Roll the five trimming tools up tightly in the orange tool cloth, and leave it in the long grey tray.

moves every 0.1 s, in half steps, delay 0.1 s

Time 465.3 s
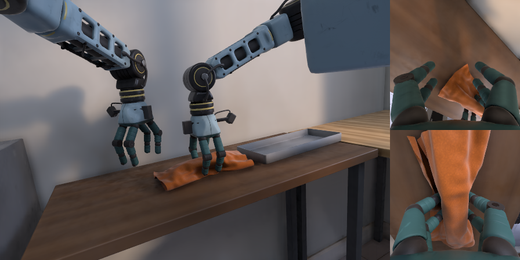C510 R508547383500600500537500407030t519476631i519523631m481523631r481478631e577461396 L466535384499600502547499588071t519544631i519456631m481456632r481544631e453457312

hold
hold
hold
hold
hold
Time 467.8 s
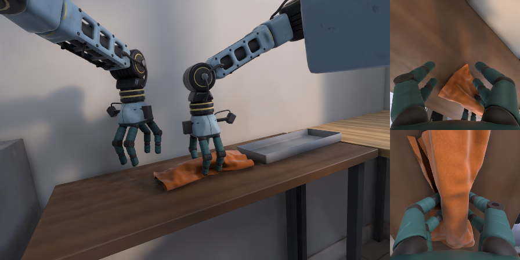C510 R508547383500600500537500407030t519476631i519523631m481523631r481478631e577461396 L466535384499600502547499588071t519544631i519456631m481456632r481544631e453457312

R503498499505500503500m500499500r500500499e494488499 L519504506500522500500t500489500i500511500m500510500r500490500
R504498497510500503500t500498500i500502500m500501500r500498500e494484499 L537508516501544503500t500488500i500512500m500511500r500489500
R504496497513500505500t500496500i500505500m500504500r500495500 L554512523501564503500t500488500i500512500m500511500r500489500
R504496497513500505500t500495500i500507500m500506500r500494500 L559514525501572503500t500495500i500505500m500505500r500495500
R503494499513500505500t500493500i500508499m500508500r500492500 L560516524501570503500t500497500i500504500m500504500r500495500
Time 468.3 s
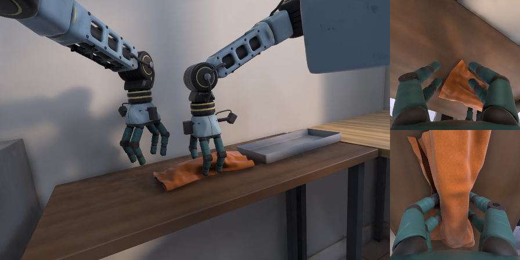C510 R508547383498600505537505407036t519474631i519525632m481525631r481475631e576459396 L471537387499600502565499576048t519532631i519467631m481466632r481534631e455458314

R502496496513500505500 L558518523502568501500t500496499i500506499m500506499r500494499
R502496496513500505500 L556522519502560501500t500499500i500502500m500503500r500497500
R502496496513500505500i500502500 L549524515502550501500
L534518509502534501500m500499500
Lt500501500i500499500
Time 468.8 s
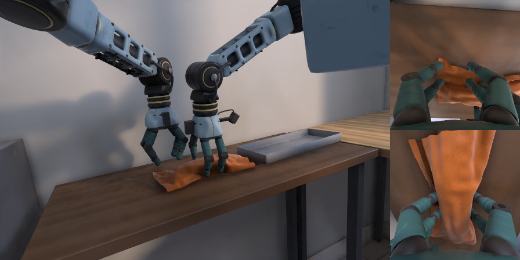C510 R508546383495599513537514408048t519468631i519532631m481532631r481469631e576456395 L481540391499600503589500545042t519529631i519471631m481471631r481530631e459460320

hold
hold
hold
Rr500498500 L501502498499500502500t500495500i500505500m500505500r500495500
L499502497
L496504495t500495500i500505500m500505500r500495500
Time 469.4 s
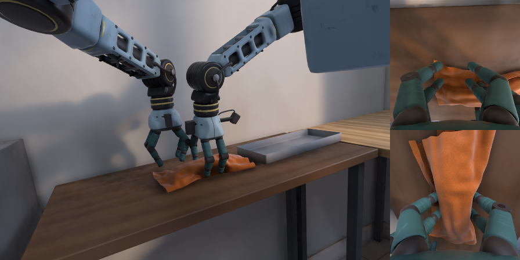C510 R508546383494599515537516408049t519468631i519532631m481532631r481469631e576456395 L483541392499600503593499537042t519529631i519471631m481470631r481529631e460461321

Rr500498500 L494504494t500499499m500503499r500497499
Rr500498500 L492504493t500495499i500508498m500508498r500492498
Rr500499500 L493504496t500498500i500503499m500504499r500496499
Rr500501500 L495512497t500495499i500508498m500508498r500492498
Rr500501500 L498522499t500500501i500498501m500498501r500503501e506504506
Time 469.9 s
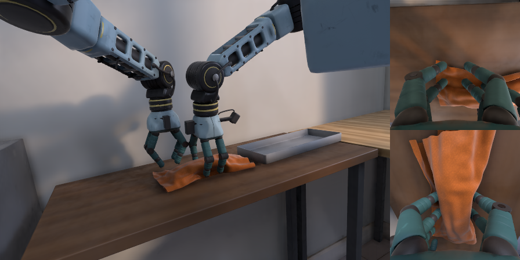C510 R508546383494599515537516408049t519468631i519532631m481532631r481467631e575456395 L481542391499600503593500537028t519523630i519479630m481479630r481520630e459461321

L501528498t500501501e509508509
L500530500e509514509
L500522504e508514507
L497512510
L496504516
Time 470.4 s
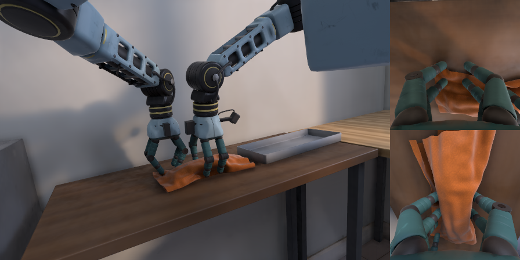C510 R508546383494599515537516408049t519468631i519532631m481532631r481468631e575456395 L481547391499600503593500537029t519523631i519478631m481477631r481522631e461463322

L497500519
L497500521
L497498519
L497488514r500501500
L498478508
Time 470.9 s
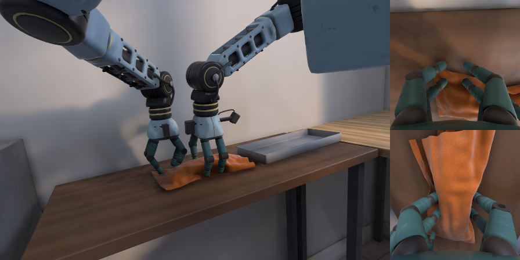C510 R508546383494599515537516408049t519468631i519532631m481532631r481468631e575456395 L480548395499600503593500537030t519523631i519477631m481477631r481523631e463465324

L501468503
L503466499
L503474499
hold
hold
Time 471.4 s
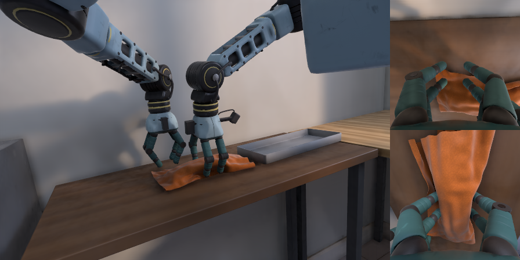C510 R508546383494599515537516408049t519468631i519532631m481532631r481468631e576456395 L479543396499600503593500537030t519523631i519477631m481477631r481523631e462462324

hold
hold
hold
L518500501
L535502503
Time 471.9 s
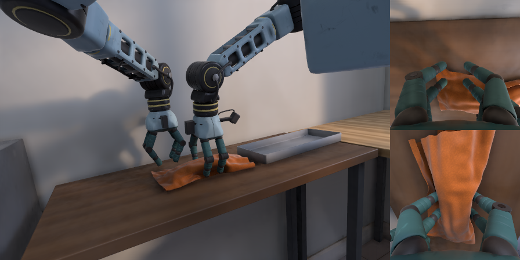C510 R508546383494599515537516408049t519468631i519532631m481532631r481468631e576456395 L479543396499600503593500537030t519523631i519477631m481477631r481523631e462462324

L548504504
L551508503
L543514501
L532520499
L519524499
